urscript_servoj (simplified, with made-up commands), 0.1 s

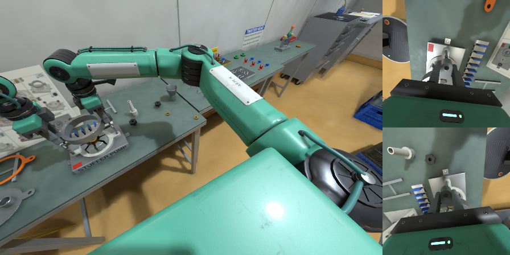R joints 96 2 -89 73 95 -93 -27, 612 101 146, 1 -1 -100, -99 -15 0, 28. L joints 94 50 -86 103 -87 96 152, 587 262 144, 1 0 -100, 99 15 1, 28. Torso joints 575. Base. Camera 125 -33 521, 56 -31 -77, -48 -88 0
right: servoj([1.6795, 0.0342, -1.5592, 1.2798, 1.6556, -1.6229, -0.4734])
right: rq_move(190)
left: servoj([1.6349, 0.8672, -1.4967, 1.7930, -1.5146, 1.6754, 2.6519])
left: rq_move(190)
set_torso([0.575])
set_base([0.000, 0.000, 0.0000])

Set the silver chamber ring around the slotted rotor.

right: servoj([1.6631, 0.0239, -1.5611, 1.2808, 1.6422, -1.6084, -0.4637])
right: rq_move(255)
left: servoj([1.6209, 0.8872, -1.5035, 1.8034, -1.5231, 1.6657, 2.6412])
left: rq_move(254)
set_torso([0.576])
set_base([0.000, 0.000, 0.0001])
